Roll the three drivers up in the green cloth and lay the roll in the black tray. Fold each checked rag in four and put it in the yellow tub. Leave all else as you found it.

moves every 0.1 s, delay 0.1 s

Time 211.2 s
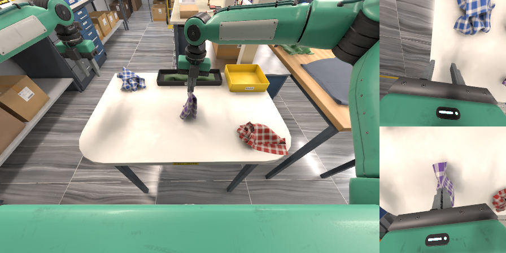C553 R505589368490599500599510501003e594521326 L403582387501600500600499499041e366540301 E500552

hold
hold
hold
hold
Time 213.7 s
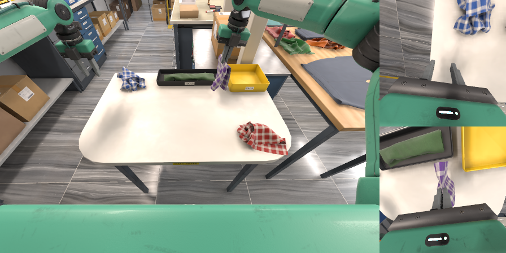C553 R545575403486599504599514501003e605524323 L403582387501600500600499499041e366540301 E500552

R524500524502500501500
R523501525502501501500
R522502524
R521504523501501501500
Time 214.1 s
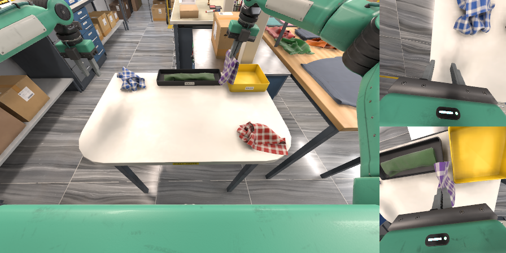C553 R555576414485599506599515500003e602528325 L403582387501600500600499499041e366540301 E500552

R520505521502501501500
R520505516502501501500e487507506
R519506511502501502500
R517507506
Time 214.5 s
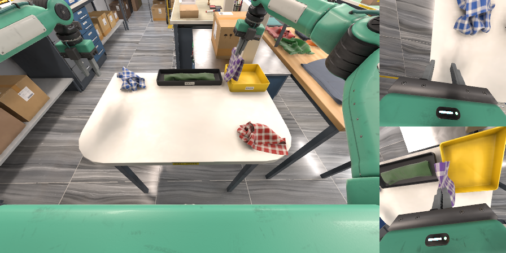C553 R564578422484598508599517500003e598531327 L403582387501600500600499499041e366540301 E500552

R516511503500500502500
R514514501500500502500
R513517500500500503500
R513517500500500503500
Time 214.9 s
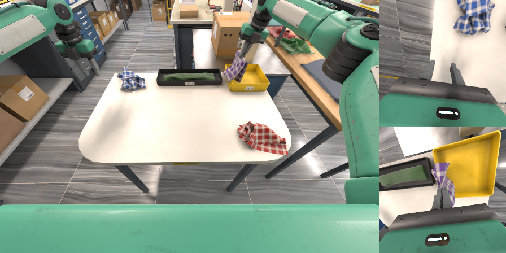C553 R570584424481598509598519499003e601535327 L403581387501600500600499499041e366540301 E500552

R515517500500500503500
R515516499501500503500
R516514498501500503500
R518514498500500503500
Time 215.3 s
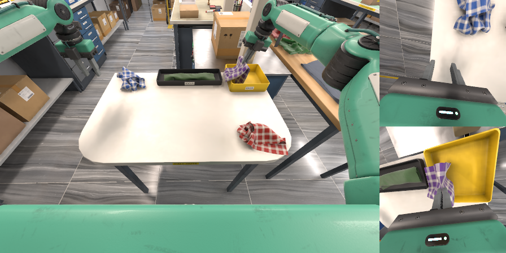C553 R576591425476597509597524500003e605540326 L403581387501600500600499499041e366540301 E500552

R518514498500500503500
R518514498500500503500
R518514498500501503500
R517514498500501503500
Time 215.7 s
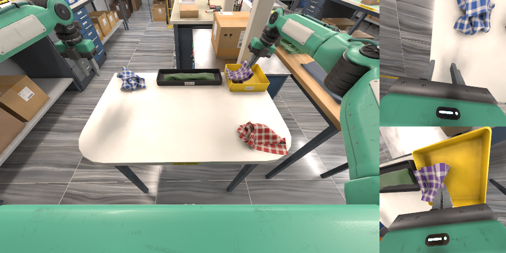C553 R584597424472596509596528499003e608545326 L403581387501600500600499499041e366540301 E500552

R515514498500500503500e497508501
R514514499500500503500e494509502
R513514499501500503500
R512517498500500503500
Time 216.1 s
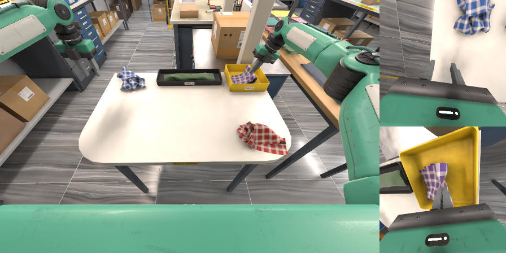C553 R590604425468594509595532499003e609549325 L403581387501600500600499499041e366540301 E500552

R513517498500500503500
R511516498500500503500
R510515498500500502500
R507510498
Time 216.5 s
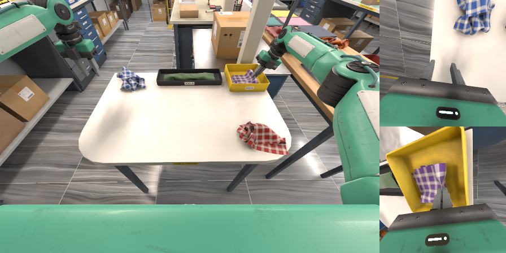C553 R595611424464593509593536499003e607554326 L403581387501600500600499499041e366540301 E500552

R504506497500500501500
R502502497
hold
hold
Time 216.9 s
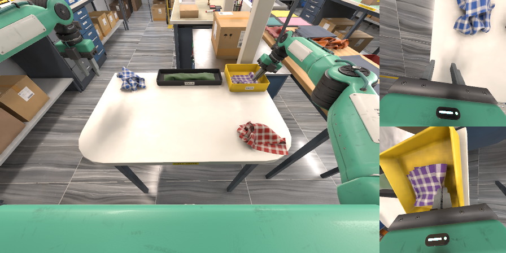C553 R597614425463593509593537499003e606556327 L403581387501600500600499499041e366540301 E500552

hold
hold
R499499496
R498499496
R499499496
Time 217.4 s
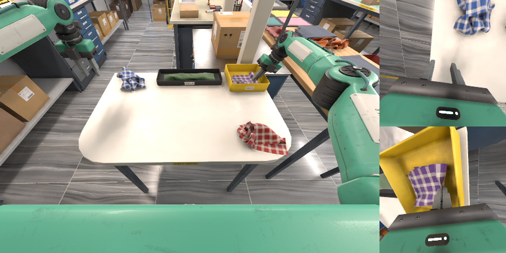C553 R597614424463593509593537499003e607556326 L403581387501600500600499499041e366540301 E500552

hold
hold
hold
R499499498501500500510
R499499498501500499519
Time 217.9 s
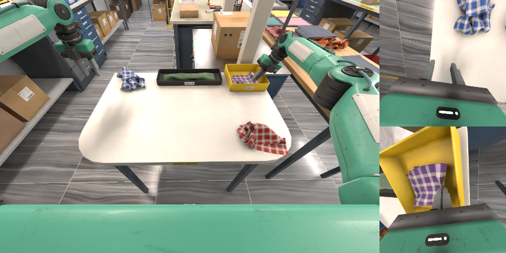C553 R597614424463593509593537499003e608555326 L403581387501600500600499499041e366540301 E500552

R500499497500500498500
R500499497500500497500
R500497498500500497500
R501494498500500497500
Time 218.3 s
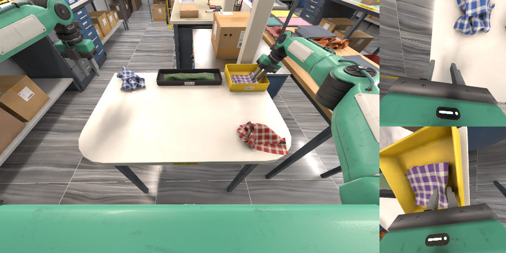C553 R596614424466594509594534499022e609555325 L403581387501600500600499499041e366540301 E500552

R503490497500500497500
R504487496500500497503
R504485496500500497500
R503483497500500496500
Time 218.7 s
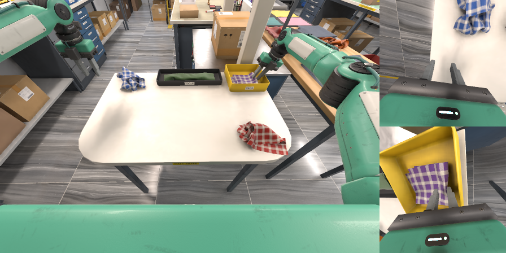C553 R598610424470595509595530499025e610551325 L403581387501600500600499499041e366540301 E500552

R503483497500500496500
R501484497500500496508
R500484496501500496500
R498483496501500495507e500486498
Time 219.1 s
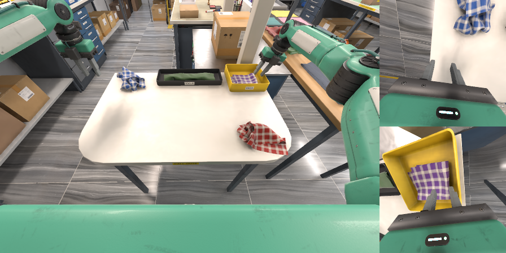C553 R599603423476597509597524499033e612547324 L403581387501600500600499499041e366540301 E500552

R496482496502500495500
R492481496502500494507
R491481495502500494500
R490482495502500494507
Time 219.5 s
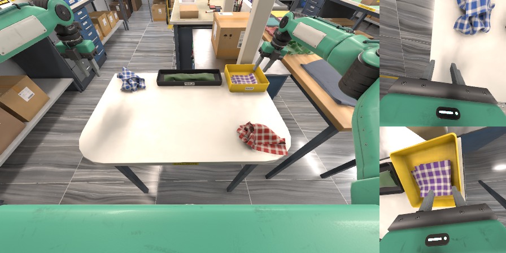C553 R596597422484598511599516500047e614540322 L403582387501600500600499499041e366540301 E500552

R491483496501501495500
R491485496501501496506
R493490497501500497500
R496493498501500498500
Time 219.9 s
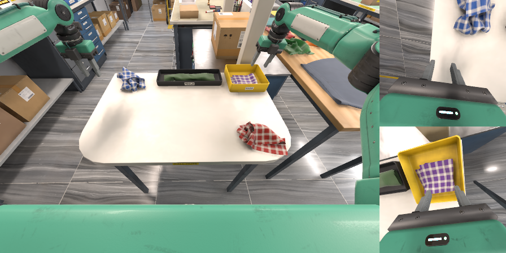C553 R592590421492599513600509499060e615536321 L403582387501600500600499499041e366540301 E500552

hold
R500498498
hold
hold
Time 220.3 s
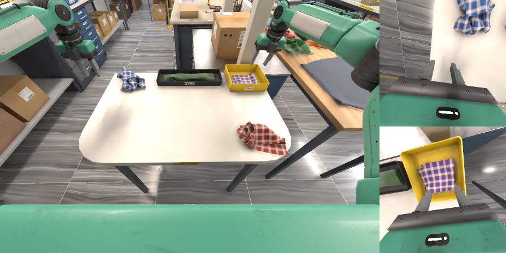C553 R591589421493599514600507499060e615535321 L403582387501600500600499499041e366540301 E500552

hold
hold
hold
R501499500
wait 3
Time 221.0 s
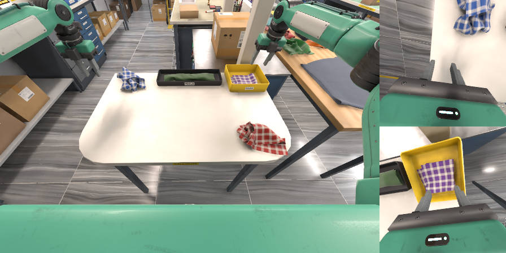C553 R592589421493599514600507499060e614535321 L403582387501600500600499499041e366540301 E500552

R500499496500498499500 L504499497
R501498493500497499497 L509499496500502501500
R503496489499495499500 L516499493500504501500
R504494485499492499500e507495495 L522499490500505500503
R504493481498490499500e509493492 L528499487500507500500
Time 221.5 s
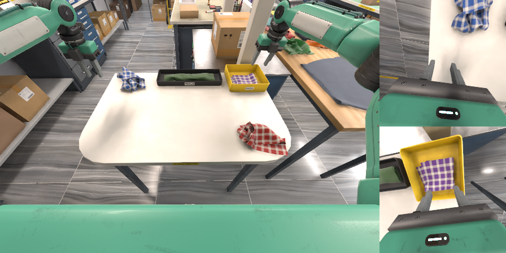C553 R592588418494599513600506505057e618534319 L407582385500600500600500495043e366540301 E500552

R505491477498488498500 L534499485500508500500e505497505
R506491474498487498500 L540499484500509500500e507496507
R506491472498486498497 L543499483500510499500e509499510
R506492471497484497500 L547499481500511499500e511500512
